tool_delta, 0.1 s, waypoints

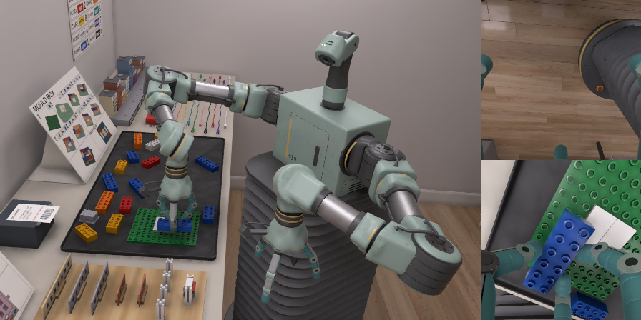R -124 781 1050, 0 100 -3, 1 3 100, 35, tips 0 -29 146, 19 14 145, -20 14 145. L 144 710 782, 0 100 0, -55 0 83, 142, tips 0 82 147, 71 -41 147, -71 -41 147. Base. Camera 843, 4 48 88, 100 -8 0

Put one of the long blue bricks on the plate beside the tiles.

R501499503500500501486t500510497i496494498m504495498 L500500500 B500501500
